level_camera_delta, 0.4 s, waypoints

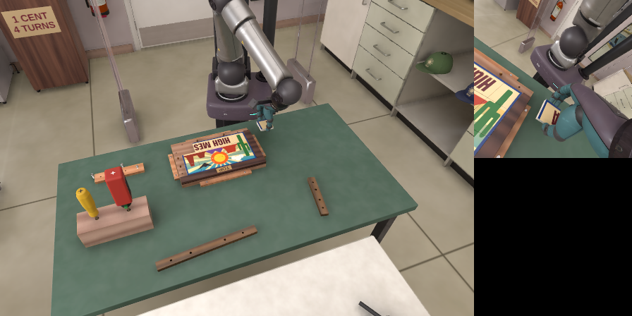R 100 763 899, 0 100 0, -32 0 95, 43, tips 16 18 124, 24 77 125, 6 76 125, -10 43 56, -22 42 51. Base. Camera 1675, 0 73 69, 100 0 0

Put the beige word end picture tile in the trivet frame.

R498499501500500500486t501514498i499493499m500494499r500500500l501500501 B517433500
